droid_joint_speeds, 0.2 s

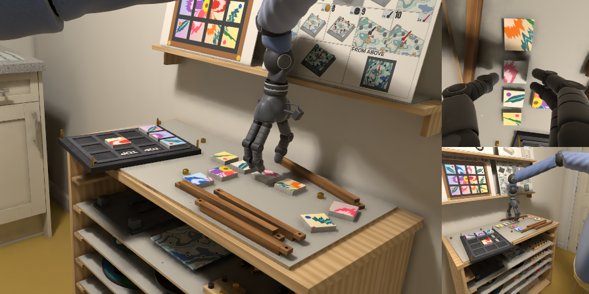R joints 112 45 -128 95 -67 13 -30, 805 -394 64, 0 1 -100, -97 23 0, 64, tips 0 -44 176, 15 42 178, -15 42 178. Torso joints 641. Base. Camera -245 -902 493, 80 50 -33, 55 -83 7

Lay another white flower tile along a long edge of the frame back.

[-0.11, 0.03, 0.10, -0.03, -0.04, -0.07, -0.04, 0.58, 0.000, 0.000, 0.000, 0.000, 0.000, 0.000, 0.000, 0.000, 0.000, -0.002, 0.000, 0.000, 0.00]
